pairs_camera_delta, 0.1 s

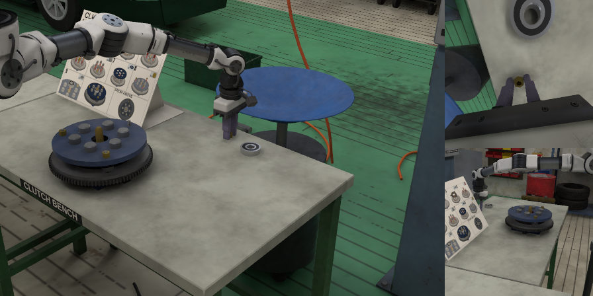R 22 -44 1768, -2 88 48, -56 39 -73, 23. Base. Camera 820, 1 -88 -48

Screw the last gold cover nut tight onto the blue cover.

position x=+0 y=+0 z=+0 grip=-14 | base forward=+0 left=+0 turn_left=+0.0
